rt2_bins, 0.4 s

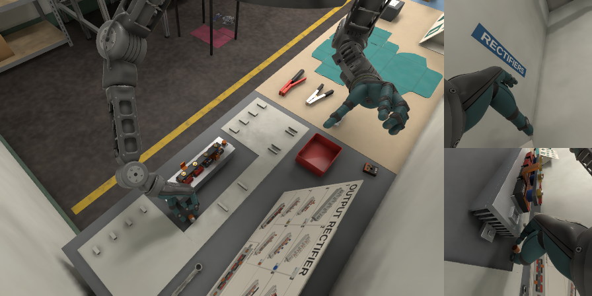R 493 -240 14, 53 35 -77, -56 83 -1, 14, tips 15 26 125, 15 67 126, 6 43 74, -10 40 66. L 460 93 445, 77 -61 -15, -50 -44 -75, 96, tips 15 12 123, 21 -106 124, 4 -106 125, -13 -107 122. Base. Camera 800 -137 805, -58 -2 -81, -7 100 3

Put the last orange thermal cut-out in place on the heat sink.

0 128 128 128 128 128 128 244 127 133 128 128 124 128 128 128 128 128 128 128 128 128 128 128 128 128 0 128 128 128 128 128 128 128 128 128 128 128 128 128 128 128
